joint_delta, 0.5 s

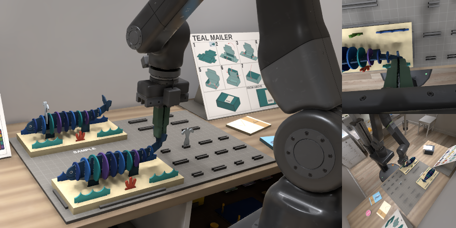R joints -4 32 106 0 42 14, 453 -38 122, 0 0 -100, -16 -99 0, 2. Torso joints 476. Base. Camera -161 562 487, 65 -67 -35, -69 -72 9

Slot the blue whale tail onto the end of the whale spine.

R500510503502486499498 B500500500
